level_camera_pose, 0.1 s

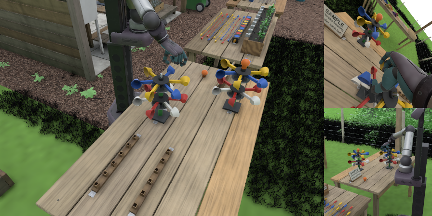R 75 556 953, 2 100 -2, 94 -2 -33, 36, tips 15 12 112, 15 82 113, 6 43 74, -10 40 66, -22 39 60. Base. Camera 827, 1 66 75, 100 -2 0
R519639488502600498594498467036t500500500i500500500m500500500r500500500l500500500 B500500500

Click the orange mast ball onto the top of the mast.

R531644502502600499599498487036m499500500r500500499
